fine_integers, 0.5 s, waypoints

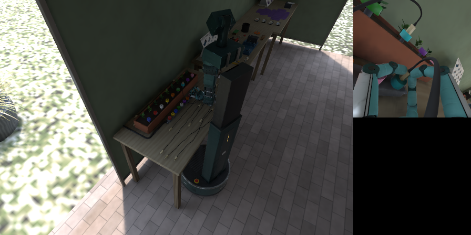R 437 -187 885, 100 -7 3, -7 -97 24, 7, tips 0 -21 137, 5 3 136, -8 5 135. Base. Camera -680 911 2154, 53 -43 -73, -63 -77 -1
43686,-18735,88507,20431,1762,20815,687,0,-2077,13718,452,261,13555,-798,461,13509,0,0,0

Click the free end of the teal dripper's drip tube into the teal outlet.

43270,-18729,88542,20402,1793,20793,2759,0,-2835,13637,1947,1074,13569,-1870,1060,13609,-6,0,5
